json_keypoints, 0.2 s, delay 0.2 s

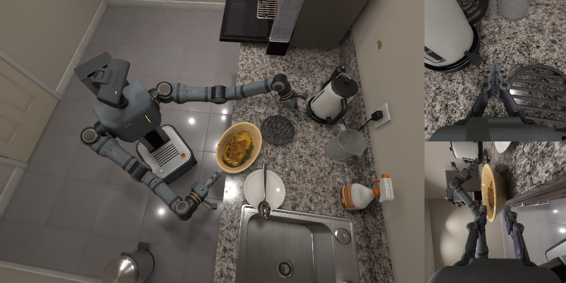R 605 175 59, -20 94 -27, 8 -26 -96, 36. L 617 710 59, 66 25 -71, 36 -93 -1, 0. Camera 777 68 987, -32 19 -93, 60 80 -5
{"right": {"points": [629.0, 61.6, 91.5, 603.0, 181.9, 85.9, 607.4, 167.4, 32.2]}, "left": {"points": [538.3, 679.8, 144.6, 620.7, 701.0, 59.4, 613.6, 719.7, 59.5]}}

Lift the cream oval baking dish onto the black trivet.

{"right": {"points": [629.1, 67.7, 87.8, 603.2, 187.6, 80.7, 607.3, 173.9, 29.9]}, "left": {"points": [538.5, 680.0, 144.0, 621.0, 700.9, 58.8, 613.7, 720.1, 58.9]}}
